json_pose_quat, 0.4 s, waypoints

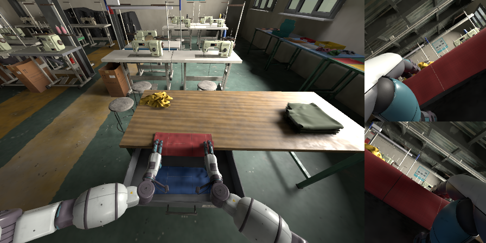R 578 -157 743, 68 -2 -73, 73 -1 68, 96, tips 24 41 154, 32 154 141, 6 161 146. L 587 150 744, 69 -2 -73, -73 1 -69, 95, tips 25 -41 154, 33 -154 142, 6 -160 147. Base. Head 0 45. Camera 182 0 1472, 71 0 -71, 0 -100 0
{"right": {"position": [0.578, -0.157, 0.743], "rotation": [0.263, 0.665, 0.651, 0.256], "gripper": 0.096, "thumb": [0.024, 0.041, 0.154], "index": [0.032, 0.154, 0.141], "middle": [0.006, 0.161, 0.146]}, "left": {"position": [0.587, 0.150, 0.744], "rotation": [0.257, -0.650, 0.664, -0.264], "gripper": 0.095, "thumb": [0.025, -0.041, 0.154], "index": [0.033, -0.154, 0.142], "middle": [0.006, -0.160, 0.147]}, "base": [0.000, 0.000, 0.000], "head": [0.000, 0.786]}

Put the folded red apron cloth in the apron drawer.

{"right": {"position": [0.599, -0.158, 0.739], "rotation": [0.258, 0.667, 0.653, 0.251], "gripper": 0.094, "thumb": [0.025, 0.041, 0.154], "index": [0.032, 0.152, 0.142], "middle": [0.006, 0.158, 0.148]}, "left": {"position": [0.608, 0.149, 0.741], "rotation": [0.254, -0.651, 0.665, -0.262], "gripper": 0.094, "thumb": [0.025, -0.040, 0.153], "index": [0.033, -0.152, 0.143], "middle": [0.006, -0.158, 0.148]}}
